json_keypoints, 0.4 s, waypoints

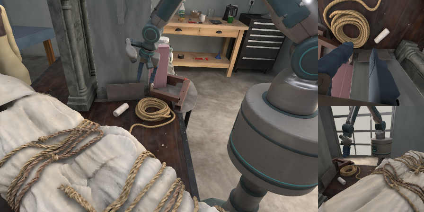R 629 150 230, 30 0 -96, 71 67 22, 46. Camera -6 727 674, 53 -62 -58, -72 -69 6
{"arm": {"points": [593.0, 150.8, 344.3, 605.3, 128.2, 222.5, 651.7, 172.6, 236.7]}}

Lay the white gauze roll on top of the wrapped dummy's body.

{"arm": {"points": [673.1, 216.4, 214.3, 681.0, 209.7, 90.4, 741.3, 225.9, 110.8]}}
